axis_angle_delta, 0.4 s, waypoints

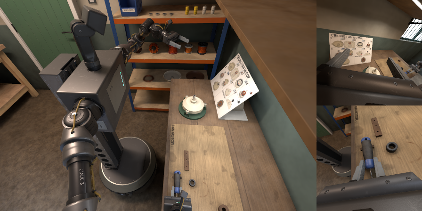R 457 -375 831, 1 77 -64, 100 -1 0, 26. L 470 383 1195, 86 -48 -20, -47 -88 9, 110. Base. Camera 421 -573 1628, -10 68 -73, 99 10 -4

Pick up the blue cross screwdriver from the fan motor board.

right position: 0.0 0.0 0.0; gripper: 0.0
left position: 3.8 -5.0 -1.9; rotation: -0.85 0.43 -0.30 25.6
base: 0.0 0.0 0.0
